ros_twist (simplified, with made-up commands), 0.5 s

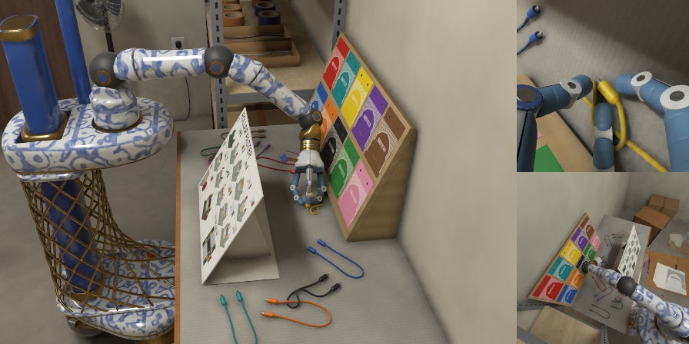R 617 -318 20, -15 -73 -67, 13 65 -75, 23, tips 0 -19 146, 17 10 147, -16 10 147. Base. Camera 328 -1496 963, 10 81 -57, 99 -12 -1

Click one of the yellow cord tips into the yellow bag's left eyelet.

twist: {linear: {x: 0.000, y: 0.000, z: 0.000}, angular: {x: 0.00, y: 0.00, z: 0.00}}
gripper: {position: 0.034}
thumb: {thumb_x: 0.000, thumb_y: 0.000, thumb_z: 0.000}
index: {index_x: -0.004, index_y: -0.001, index_z: 0.000}
middle: {middle_x: 0.000, middle_y: 0.000, middle_z: 0.000}
cmd_vel: {linear: {x: 0.000, y: 0.000}, angular: {z: 0.000}}
